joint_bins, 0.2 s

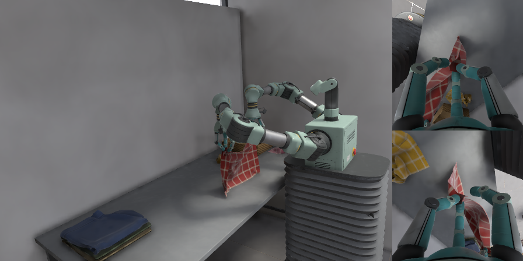R joints 123 10 -98 87 -93 110 92, 450 14 1055, 0 0 -100, -61 79 0, 18, tips 0 -4 144, 31 18 146, -7 10 145. L joints 126 55 -102 101 -114 130 57, 442 327 1050, 0 0 -100, 54 84 0, 12, tips 0 6 144, 23 -13 146, -6 -8 144. Torso joints 254. Base. Camera -368 1459 1492, 64 -73 -24, -76 -64 -8

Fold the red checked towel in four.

135 128 131 128 132 134 126 6 128 128 128 128 128 128 128 128 128 138 127 126 127 129 138 119 0 128 128 128 128 128 128 128 128 128 128 128 128 128
